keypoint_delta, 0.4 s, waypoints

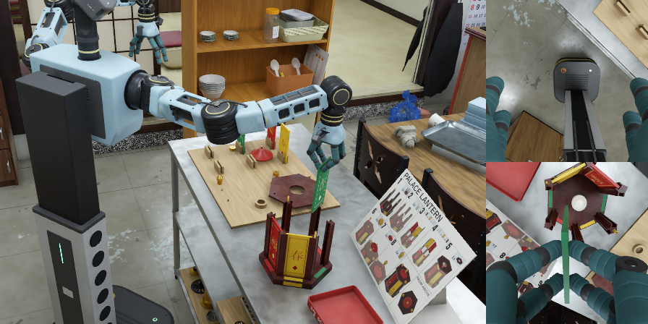R 263 749 1252, 0 100 1, -82 -1 57, 0, tips 19 -9 129, 19 7 129, -19 7 128, -19 -8 129. L -323 684 1878, 0 100 0, 87 0 -49, 112, tips 19 66 131, 19 -66 131, -19 -66 131, -19 66 131. Base. Camera 1126, 2 52 86, 100 -5 0

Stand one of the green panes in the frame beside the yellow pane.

R513516454501500495503501497t500510495i500483491m500483490r500517490 L500500500 B500500500
